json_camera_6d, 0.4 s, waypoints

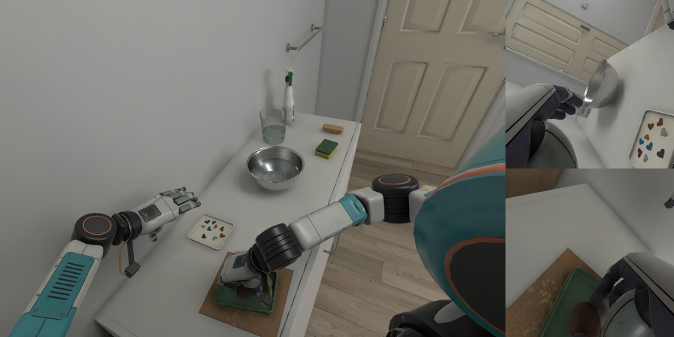R -27 305 654, 14 77 62, -95 -7 31, 15, tips 16 18 110, 18 62 104, 7 33 70, -7 29 64, -17 31 57. L -201 137 694, 7 32 95, -76 64 -16, 93, tips 15 24 116, 21 -117 111, 4 -118 115, -13 -119 111, -29 -113 89. Camera 688, -7 -77 -64
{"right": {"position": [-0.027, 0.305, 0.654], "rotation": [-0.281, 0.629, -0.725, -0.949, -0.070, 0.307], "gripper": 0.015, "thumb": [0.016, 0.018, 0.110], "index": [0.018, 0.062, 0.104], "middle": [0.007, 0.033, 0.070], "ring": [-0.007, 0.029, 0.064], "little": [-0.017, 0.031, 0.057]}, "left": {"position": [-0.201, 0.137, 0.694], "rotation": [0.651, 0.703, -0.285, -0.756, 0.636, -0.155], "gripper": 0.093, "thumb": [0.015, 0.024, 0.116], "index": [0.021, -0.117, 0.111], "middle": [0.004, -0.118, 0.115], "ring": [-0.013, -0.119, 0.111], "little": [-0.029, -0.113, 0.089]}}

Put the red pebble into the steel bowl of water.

{"right": {"position": [0.001, 0.169, 0.710], "rotation": [-0.471, 0.596, -0.650, -0.875, -0.410, 0.257], "gripper": 0.001, "thumb": [0.015, 0.024, 0.107], "index": [0.020, 0.053, 0.099], "middle": [0.007, 0.033, 0.070], "ring": [-0.008, 0.029, 0.063], "little": [-0.016, 0.031, 0.058]}, "left": {"position": [-0.200, 0.137, 0.694], "rotation": [0.651, 0.704, -0.285, -0.756, 0.636, -0.156], "gripper": 0.093, "thumb": [0.014, 0.024, 0.115], "index": [0.021, -0.117, 0.111], "middle": [0.004, -0.118, 0.115], "ring": [-0.013, -0.120, 0.111], "little": [-0.029, -0.114, 0.089]}}
